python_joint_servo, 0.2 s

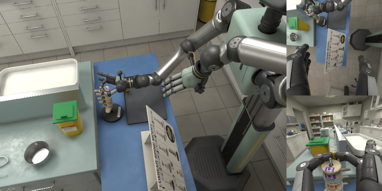R joints 28 24 -55 81 37 -16 125, 762 -152 256, 100 7 0, 7 -100 0, 3, tips 0 -13 129, 23 88 141, 0 8 131, -23 85 143. L joints 1 143 33 138 -33 38 -172, 393 147 541, 25 -26 -93, -97 -4 -25, 126, tips 0 76 145, 23 -74 147, 0 -74 147, -23 -74 147. Torso joints 933. Base. Camera 572 718 1274, -3 -61 -79, -99 10 -4
right.servo_j([0.484, 0.427, -0.952, 1.413, 0.638, -0.279, 2.176])
right.gripper.move(0.003)
right.move_thumb(0.000, -0.013, 0.129)
right.move_index(0.023, 0.088, 0.141)
right.move_middle(0.000, 0.008, 0.131)
right.move_ring(-0.023, 0.085, 0.143)
left.servo_j([0.021, 2.493, 0.585, 2.400, -0.578, 0.659, -3.006])
left.gripper.move(0.126)
left.move_thumb(0.000, 0.076, 0.145)
left.move_index(0.023, -0.074, 0.147)
left.move_middle(0.000, -0.074, 0.147)
left.move_ring(-0.023, -0.074, 0.147)
torso.move(0.933)
base.move(0.000, 0.000, 0.000)

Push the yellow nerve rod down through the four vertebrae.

right.gripper.move(0.005)
right.move_thumb(0.000, -0.014, 0.129)
right.move_index(0.023, 0.089, 0.140)
right.move_middle(0.000, 0.009, 0.131)
right.move_ring(-0.023, 0.084, 0.143)
